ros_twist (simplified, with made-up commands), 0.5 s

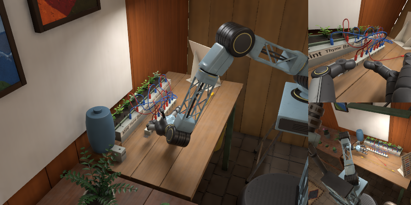R 727 289 902, 67 -68 -29, -68 -72 13, 20, tips 0 -22 158, 30 123 159, 0 21 160, -30 123 158. Base. Camera 168 1403 1750, 40 -76 -51, -90 -44 -3

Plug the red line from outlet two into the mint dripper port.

twist: {linear: {x: -0.043, y: -0.132, z: 0.060}, angular: {x: 0.12, y: 0.55, z: 0.65}}
gripper: {position: 0.020}
thumb: {thumb_x: 0.000, thumb_y: 0.000, thumb_z: 0.000}
index: {index_x: 0.000, index_y: 0.002, index_z: -0.003}
middle: {middle_x: 0.000, middle_y: 0.000, middle_z: 0.000}
ring: {ring_x: 0.000, ring_y: 0.000, ring_z: 0.000}
cmd_vel: {linear: {x: 0.000, y: 0.000}, angular: {z: 0.000}}
